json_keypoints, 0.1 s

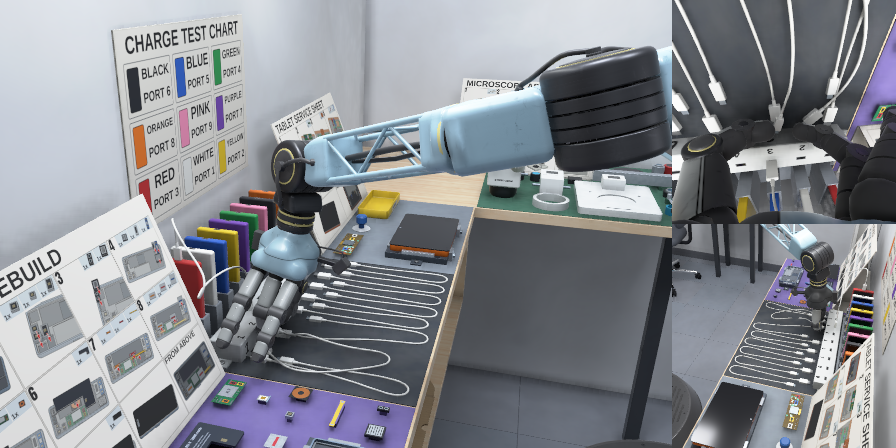R 811 111 25, 18 7 -98, 28 95 12, 21, tips 0 -23 158, 30 124 157, 0 21 160, -30 124 157. Base. Camera 640 1054 574, 7 -93 -36, -100 -8 1
{"arm": {"points": [788.9, 102.5, 142.4, 805.1, 91.1, 22.2, 816.4, 130.1, 27.0], "thumb": [0.0, -23.3, 158.1], "index": [30.3, 124.3, 157.0], "middle": [0.0, 20.8, 160.0], "ring": [-30.3, 124.4, 156.9]}, "base": [0.0, 0.0, 0.000]}

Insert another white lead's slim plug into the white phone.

{"arm": {"points": [788.6, 101.7, 133.2, 804.7, 90.2, 13.0, 816.2, 129.6, 17.9], "thumb": [0.0, -23.3, 158.3], "index": [30.3, 124.1, 157.6], "middle": [0.0, 21.0, 160.1], "ring": [-30.3, 124.7, 156.9]}}
